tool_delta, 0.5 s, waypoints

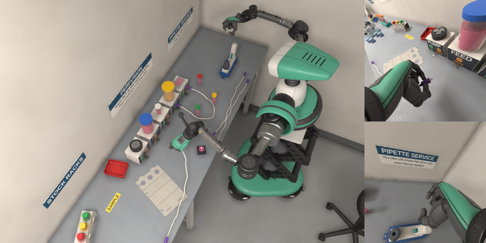R 254 1334 1564, -29 93 -23, -61 0 79, 16, tips 17 25 106, 17 69 108, 6 43 74, -10 40 66, -22 39 59. L -72 1499 838, -9 95 29, 78 -11 61, 2, tips 18 -34 106, 18 -58 108, 6 -45 63, -10 -42 56, -22 -42 51. Base. Camera 1594, -2 83 55, 100 3 0

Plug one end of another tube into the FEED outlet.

R500500500500500500501t499500500i500500500m500500500r500500500l501501499 L560479581514496455498t502491495i502510494m500500500r499501501l501501500 B500500500
